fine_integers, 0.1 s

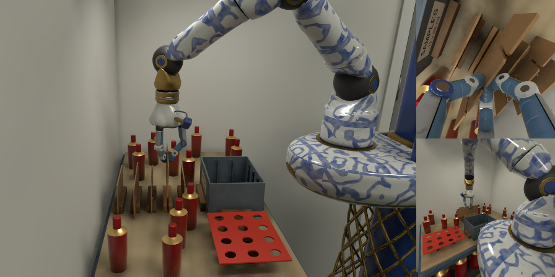R 557 -6 146, 0 0 -100, 100 0 0, 0, tips 0 -9 146, 6 4 146, -6 4 146. Base. Camera 583 880 485, -14 -94 -31, -99 14 4
55721,-573,14602,22232,22157,57,0,0,-907,14609,554,437,14569,-561,425,14591,0,0,0

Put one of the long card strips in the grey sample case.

54602,-543,19277,22308,22194,-37,725,0,618,13757,-1249,-676,13241,1248,-778,13252,-3,-2,0
